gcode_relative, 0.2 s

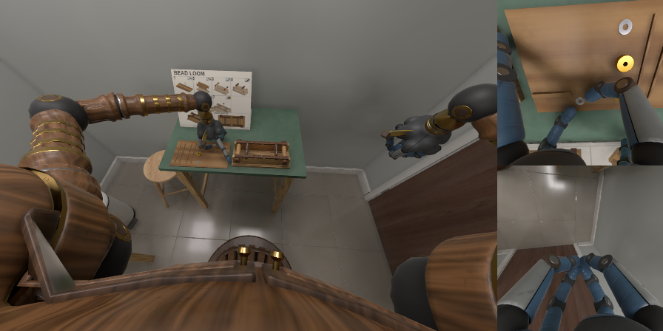R 557 -509 218, 27 -15 -95, 72 -62 31, 5, tips 0 -13 178, 11 0 179, 0 12 178, -12 0 178. L 657 267 8, 0 0 -100, -72 70 0, 30, tips 0 25 163, 146 0 158, 0 -25 163, -146 0 158. Base. Camera 104 7 733, 52 6 -85, 12 -99 0

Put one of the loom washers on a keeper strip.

T1 G91 G1 X0.0 Y0.0 Z0.0 A0.0 B0.0 C0.0 S0.0
T2 G91 G1 X0.0 Y0.0 Z0.0 A0.0 B0.0 C0.0 S27.5
T2 M100 (thumb) 0.0 -2.5 0.0
T2 M100 (middle) 0.0 2.2 -0.1
